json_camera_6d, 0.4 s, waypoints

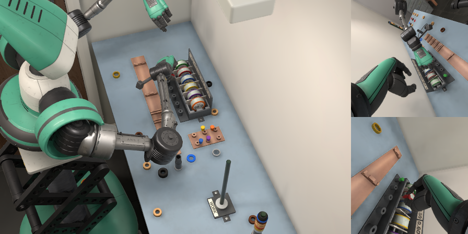R -13 -167 1927, 45 36 82, -32 -79 53, 1, tips 15 34 123, 17 56 125, 6 45 63, -10 42 56, -22 42 51. L -49 -352 1823, 39 45 80, -30 -76 57, 16, tips 15 -25 124, 15 -68 126, 6 -44 74, -10 -40 66, -21 -39 60. Base. Camera 1540, 0 -60 -80
{"right": {"position": [-0.013, -0.167, 1.927], "rotation": [-0.834, 0.499, 0.237, -0.322, -0.788, 0.526], "gripper": 0.001, "thumb": [0.015, 0.034, 0.123], "index": [0.017, 0.056, 0.125], "middle": [0.006, 0.045, 0.063], "ring": [-0.010, 0.042, 0.056], "little": [-0.022, 0.042, 0.051]}, "left": {"position": [-0.049, -0.352, 1.823], "rotation": [-0.871, 0.465, 0.160, -0.303, -0.763, 0.572], "gripper": 0.016, "thumb": [0.015, -0.025, 0.124], "index": [0.015, -0.068, 0.126], "middle": [0.006, -0.044, 0.074], "ring": [-0.010, -0.040, 0.066], "little": [-0.021, -0.039, 0.060]}, "base": [0.000, 0.000, 0.000]}

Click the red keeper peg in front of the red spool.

{"right": {"position": [-0.036, -0.169, 1.970], "rotation": [-0.833, 0.496, 0.245, -0.323, -0.795, 0.513], "gripper": 0.000, "thumb": [0.018, 0.060, 0.113], "index": [0.021, 0.031, 0.112], "middle": [0.006, 0.045, 0.063], "ring": [-0.010, 0.041, 0.057], "little": [-0.021, 0.042, 0.051]}, "left": {"position": [-0.049, -0.352, 1.823], "rotation": [-0.871, 0.465, 0.160, -0.302, -0.762, 0.572], "gripper": 0.016, "thumb": [0.015, -0.026, 0.124], "index": [0.015, -0.068, 0.126], "middle": [0.006, -0.043, 0.074], "ring": [-0.010, -0.040, 0.065], "little": [-0.021, -0.039, 0.060]}, "base": [0.000, 0.000, 0.000]}
